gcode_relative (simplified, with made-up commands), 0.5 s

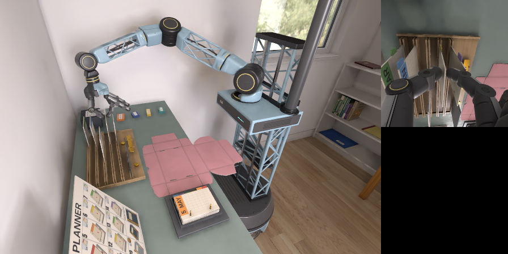R 800 -178 157, -11 10 -99, -99 -2 11, 5, tips 0 -16 176, 30 125 157, 0 12 177, -30 122 159. Base. Camera 728 865 717, -31 -78 -55, -94 35 3

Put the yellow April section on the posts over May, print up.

G91 G1 X-0.3 Y-0.1 Z-1.6 A-0.2 B-0.4 C0.0 S0.0
M100 (thumb) 0.0 5.1 0.1
M100 (middle) 0.0 -5.8 -0.3
